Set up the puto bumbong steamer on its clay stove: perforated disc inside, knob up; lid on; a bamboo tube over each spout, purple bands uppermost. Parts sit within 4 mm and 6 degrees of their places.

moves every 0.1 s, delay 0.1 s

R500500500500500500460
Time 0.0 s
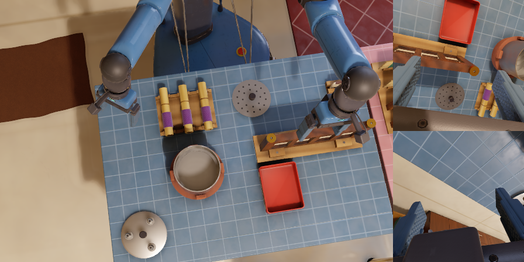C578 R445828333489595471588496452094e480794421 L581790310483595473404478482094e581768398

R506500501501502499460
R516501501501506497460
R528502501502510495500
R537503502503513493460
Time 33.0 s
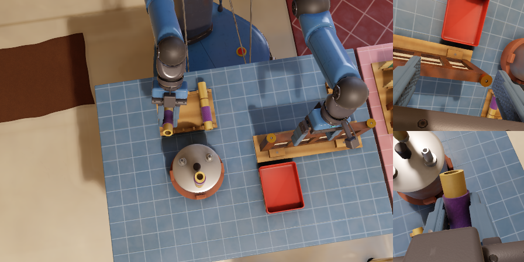C578 R482817323491574433401491504030e471809432 L581807310483595473404478482094e581785398

R503479488482504502500
R503482489482504502500
R502483490482504502500
R502485491482504502500
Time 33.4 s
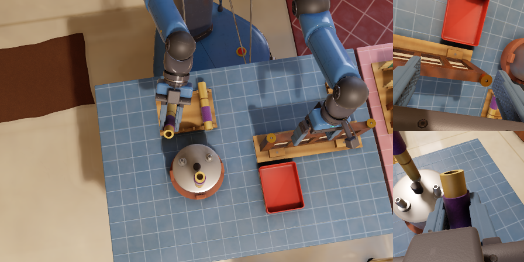C578 R484807318484553417401490513030e467808435 L581807311483595473404478482094e581785398

R502486491482504502500
R502485491482505502500
R502485491482505501500
R504486488482504501500
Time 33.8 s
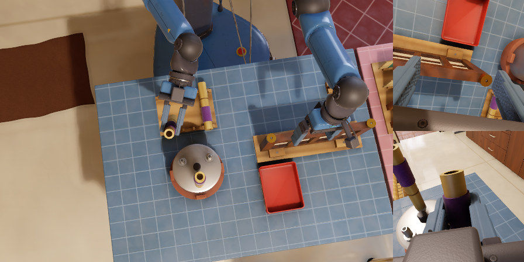C578 R484801314476528407403491522030e464807436 L581807311483595473404478482094e581785398

R505487485482504502500
R507487481482504502500
R510489476483504502500
R511491474486504502500
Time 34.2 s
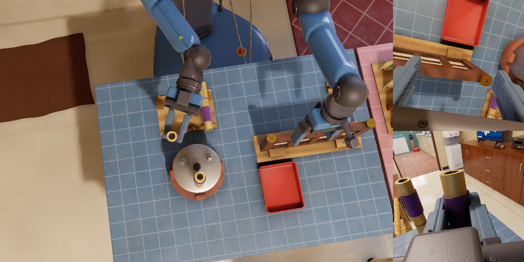C578 R487795307470501405405496530030e465809431 L581807311483595473404478482094e581785398

R510495476489503501500
R507497483493501500500
R503498493
hold
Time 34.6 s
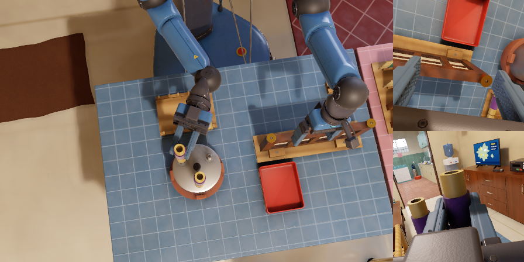C578 R491793297466485407406500534030e471811420 L581807310483595473404478482094e581785398

hold
hold
R500504500
R500509499
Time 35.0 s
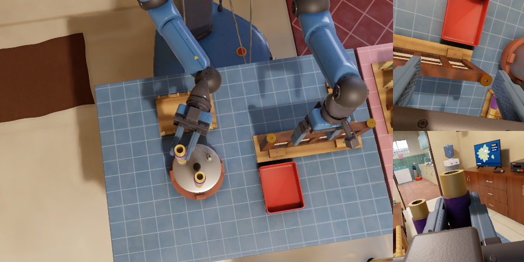C578 R491792297466484407406500534030e471811420 L581807311483595473404478482094e581785398

R500510499
R500510500
R500512501
R500513501
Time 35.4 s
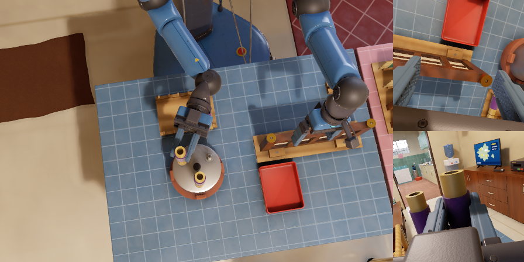C578 R491797296466484407406500534030e471811420 L581807310483595473404478482094e581785398

R500513500
R500513500
R500508500
hold
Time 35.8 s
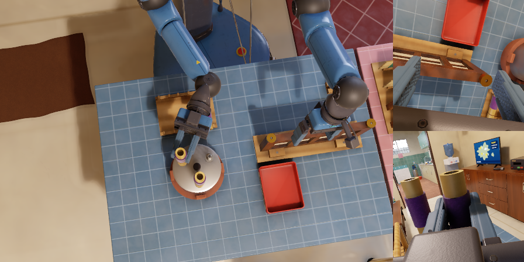C578 R491802296466484407406500534030e471811420 L581807311483595473404478482094e581785398

hold
R500500500500500500511
hold
hold
hold
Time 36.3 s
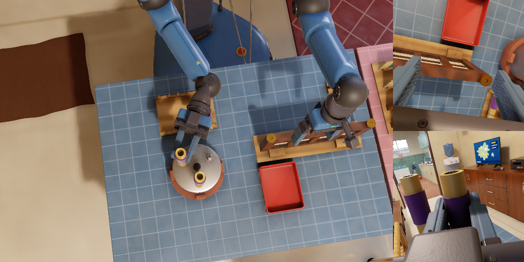C578 R491803296466484407406500534033e471811420 L581807311483595473404478482094e581785398

hold
hold
R502500507502500500500
R506501518505499500500
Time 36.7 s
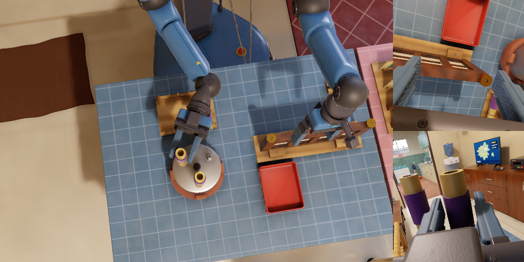C578 R491803297466485407406500534041e471811420 L581807310483595473404478482094e581785398

R511504530509497499500
R515507539513496499500
R515512540515495499500
R514517536517495498500
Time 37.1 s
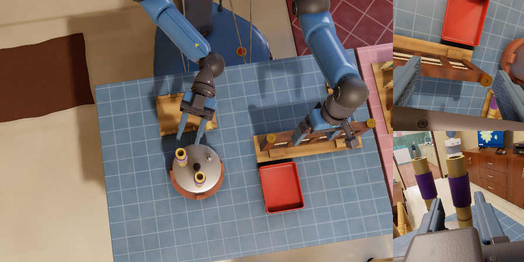C578 R497806311471500404404496529041e464809427 L581807310483595473404478482094e581785398

R512520529518495498500
R510523523517494498500
R508525519517494498500
R507526516518494498500
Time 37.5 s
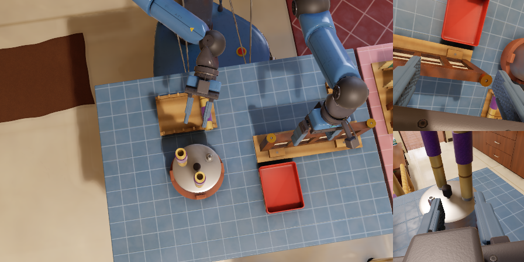C578 R502815323479526406402493519041e455807431 L581807310483595473404478482094e581785398

R506526515518495498500
R506527515517495498500
R506527515517494498500
R506527515518494498500
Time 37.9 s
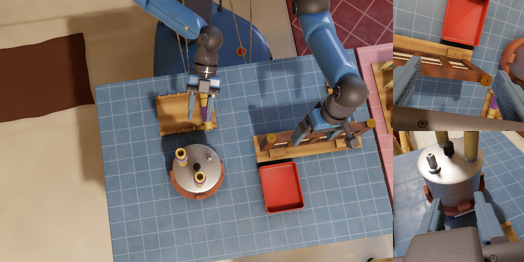C578 R505827330488550414401492509041e453806433 L581807311483595473404478482094e581785398

R506526515518495498500
R506526516518495499500
R506526516518494499500
R506526516517494498500
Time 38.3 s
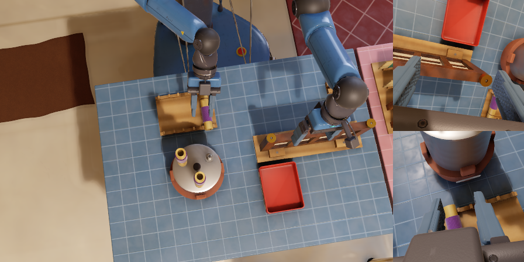C578 R507839337496572431400493499041e454806434 L581807310483595473404478482094e581785398

R506525516517495498500
R505525516517495498500
R504521515516495498500
R504516512512496499500
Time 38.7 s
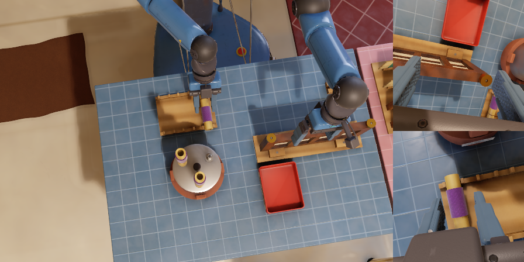C578 R510850343503587451401498489041e458807434 L581807311483595473404478482094e581785398

R503510507508498499500
R501505503
hold
hold
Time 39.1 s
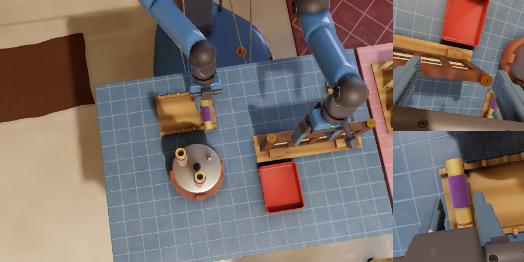C578 R511854346506591460401500486041e460807434 L581807310483595473404478482094e581785398

hold
R500507497
R500516493500499500500
R501520491
R502521490
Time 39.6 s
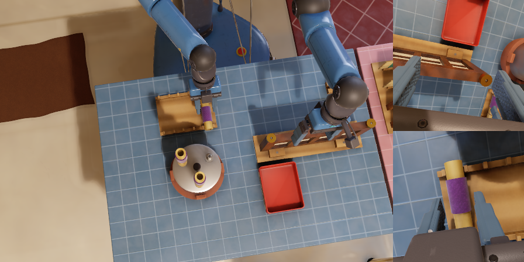C578 R511859344506592460401500486041e461808433 L581807311483595473404478482094e581785398

R501518491
R500514494
R501508497
hold
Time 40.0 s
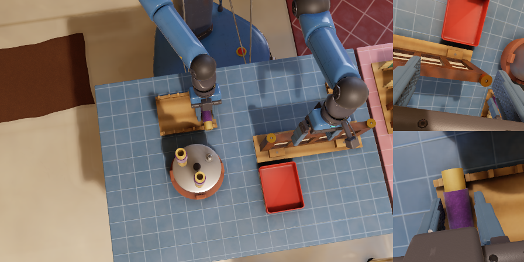C578 R511866341506592460401500485041e463809431 L581807310483595473404478482094e581785398

hold
hold
R499500500500500500460
hold
hold
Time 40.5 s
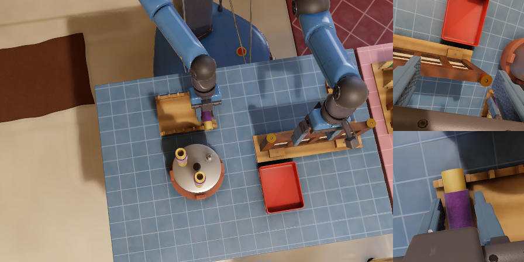C578 R511866341506591460401500485041e464809431 L581807310483595473404478482094e581785398

hold
hold
hold
R501493500498500500500
R501480499495501500500
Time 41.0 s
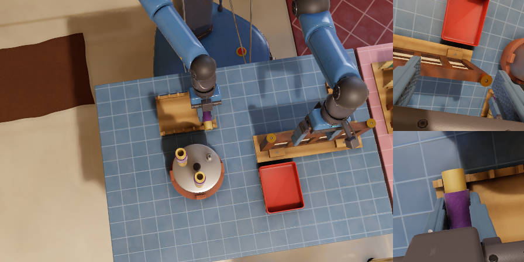C578 R511866341506591460401500485030e464809431 L581807310483595473404478482094e581785398

R500467498492501500500
R500456496488501499500
R500452494484501499500
R500454492483501499500
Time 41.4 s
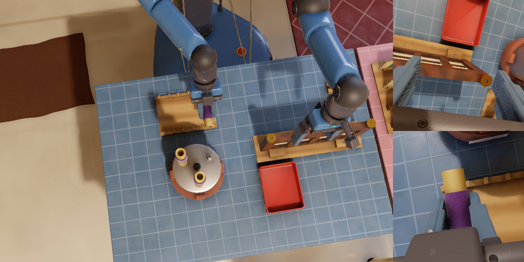C578 R511853340506586449401499487030e460807433 L581807310483595473404478482094e581785398

R500459491482501499500
R500463490482501499500
R500466489482501498500
R500468489482502498500
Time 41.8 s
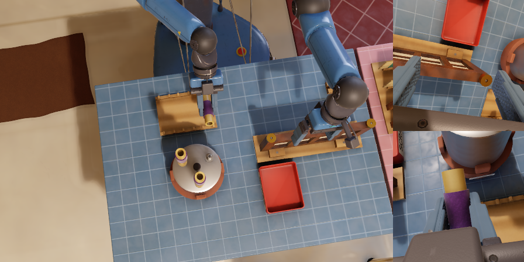C578 R511834336506569428401497489030e454805436 L581807311483595473404478482094e581785398

R501470490482502499500
R501470490482501499500
R500470491482501499500
R500470491482501499500
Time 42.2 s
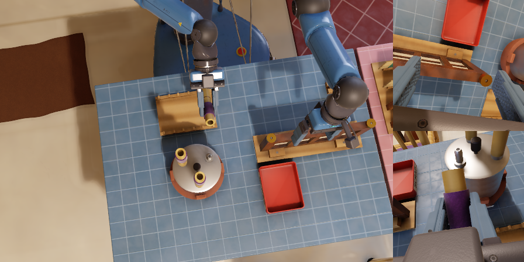C578 R512821331506548412400497492030e450804436 L581807310483595473404478482094e581785398

R500470491481501499500
R500470491482501498500
R500470491482501498500
R500471491482502499500
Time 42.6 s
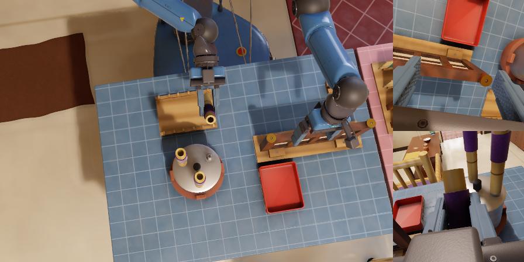C578 R512808327505522403400497494030e448804436 L581807310483595473404478482094e581785398

R500473489482502499500
R500475485482501498500
R500479481482501499500
R501483476482501499500
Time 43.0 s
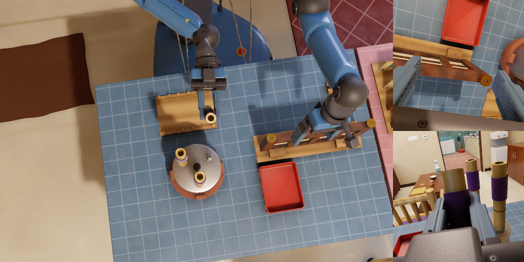C578 R511796322503495400400498497030e451805435 L581807311483595473404478482094e581785398

R501490470483501499500
R500496464484501499500
R500501464486501499500
R500504471491501499500
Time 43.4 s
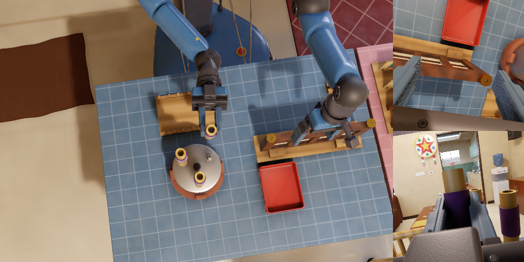C578 R512791309501469405400499499030e464809429 L581807311483595473404478482094e581785398

R500503482495500499500
hold
R500499500
hold
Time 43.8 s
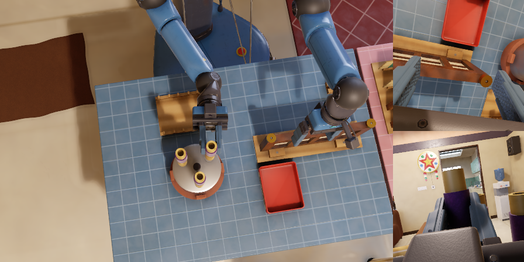C578 R512792300500460408400500500030e470811422 L581807310483595473404478482094e581785398

hold
hold
R500504500
R499508500
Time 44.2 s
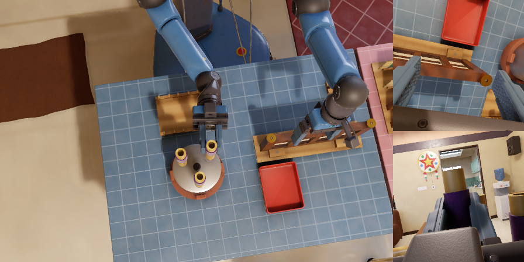C578 R512792300500460408400500500030e470811422 L581807311483595473404478482094e581785398

R499510500499501500500
R499510500
R500512500500500500500
R500513500
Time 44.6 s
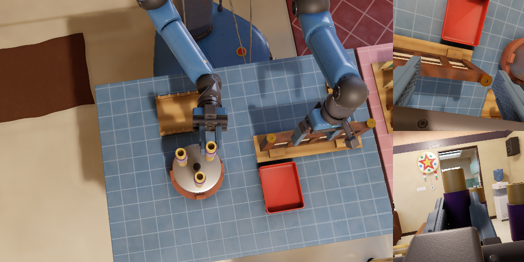C578 R512796300499459409400500501030e470811421 L581807311483595473404478482094e581785398

R500514500
R500512500
R500507501
hold
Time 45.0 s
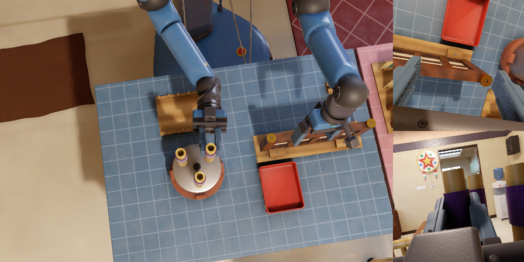C578 R512802300500459409400500500030e471811420 L581807310483595473404478482094e581785398

R500500500
hold
R500500500500500500540
R500500500500500500540
R500499500500500500540
R500499500500500500540
R500500501500500500540
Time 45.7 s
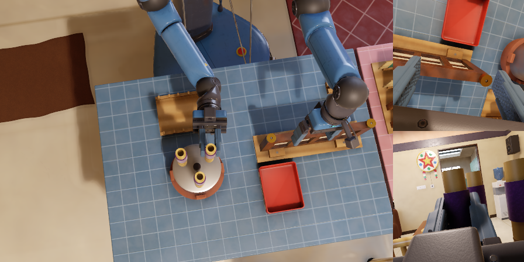C578 R512803300500459409400500500030e471811420 L581807310483595473404478482094e581785398

R500500501500500500539
hold
hold
hold
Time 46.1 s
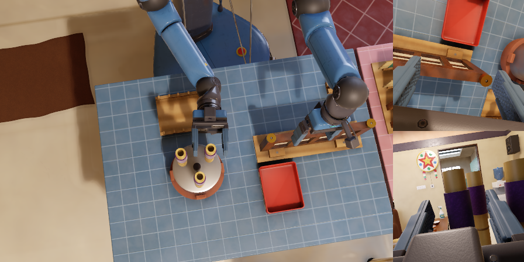C578 R512803300500459409400500500070e471811420 L581807310483595473404478482094e581785398

hold
R500500502
R500500511503500500500
R500501521506500500500
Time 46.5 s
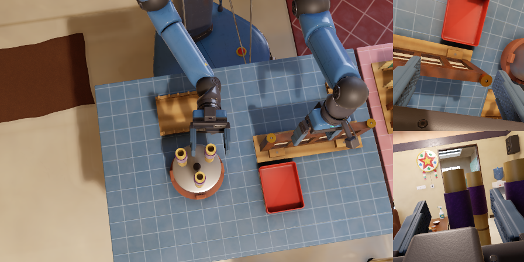C578 R512803300500459409400500500080e471811421 L581807310483595473404478482094e581785398

R500501530510500500500
R499499535513500500500
R499499532515500500500
R499499527516500500500
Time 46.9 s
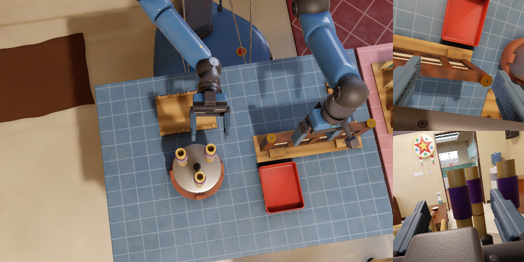C578 R512803312500473404400500500080e461808430 L581807310483595473404478482094e581785398

R500499522517500500500
R501499519517500500500
R501499518516500500500
R500499518516500500500
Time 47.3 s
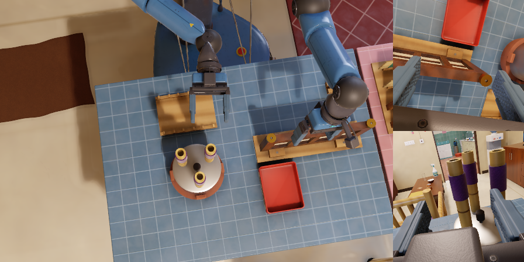C578 R512803323500498400400500500080e451805433 L581807310483595473404478482094e581785398

R500498518517500500500
R500498518517500500500
R500498518516500500500
R500499516515500500500
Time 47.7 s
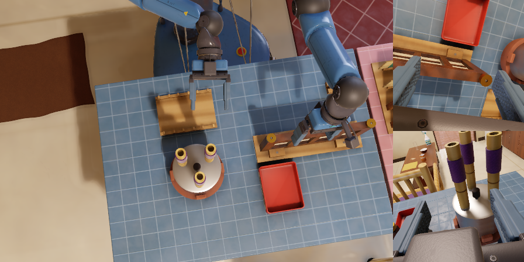C578 R512802331500524403400500500080e447804431 L581807311483595473404478482094e581785398

R500499513512501500500
R500499509508501500500
R500499504504500500500
hold
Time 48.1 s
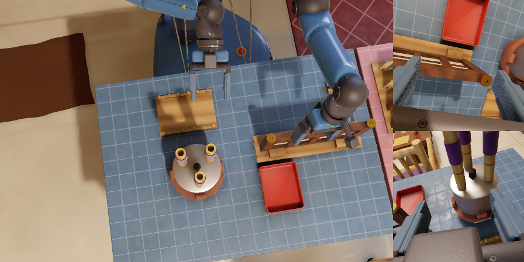C578 R512802337500541409400500500080e447805429 L581807310483595473404478482094e581785398

hold
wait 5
R500500501
hold
hold
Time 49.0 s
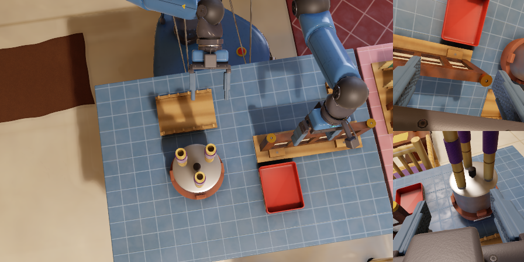C578 R512802337500542409400500500080e447805429 L581807310483595473404478482094e581785398

hold
hold
hold
hold
